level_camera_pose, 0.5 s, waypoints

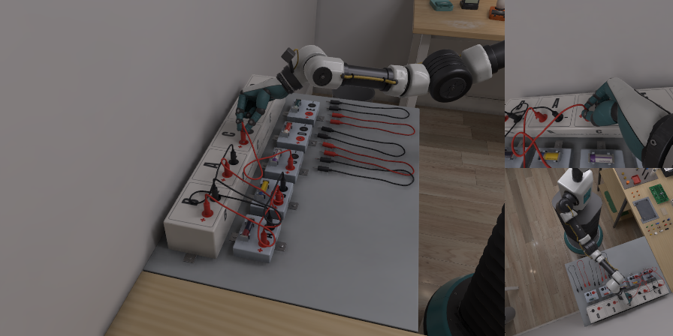R -30 628 942, -35 70 -62, -86 2 51, 0, tips 15 39 125, 16 56 126, 7 44 72, -10 40 63, -21 39 58. Base. Camera 1576, -1 63 78, 100 2 0
R492657486465570438414502551000t500500500i500500500m500500500r500500500l500500500 B500500500

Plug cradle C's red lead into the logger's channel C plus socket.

R493658486t502516494i503483494m500500494r500500495l501501497
